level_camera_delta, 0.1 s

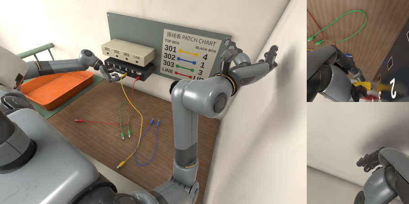R 271 150 395, 22 -26 94, 97 11 -20, 96, tips 17 -13 122, 29 106 123, 6 107 125, -18 107 121. L -164 496 774, 98 3 20, -6 -88 47, 0, tips 18 -36 122, 24 -57 125, 6 -45 63, -14 -43 57. Base. Camera 733, 3 68 73, 100 -5 0

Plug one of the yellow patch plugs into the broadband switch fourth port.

R499500499t500500500 L508501511500499499501t514470485i497535479m500500500r500500500 B500500500
